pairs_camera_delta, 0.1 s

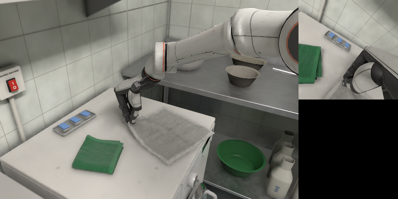R -72 69 856, -1 87 49, -77 -32 55, 0, tips 19 55 177, 24 74 179, 6 72 177, -18 70 173, -40 73 155. Camera 546, 2 -87 -49

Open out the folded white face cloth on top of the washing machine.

position x=-15 y=+3 z=+10 rotation rx=-0.2 ry=+2.3 rz=+1.2 thumb thumb_x=+7 thumb_y=+38 thumb_z=-17 index index_x=+3 index_y=-22 index_z=-10 middle middle_x=+1 middle_y=-8 middle_z=-4 ring ring_x=+0 ring_y=+1 ring_z=+0 little little_x=+0 little_y=+0 little_z=+0
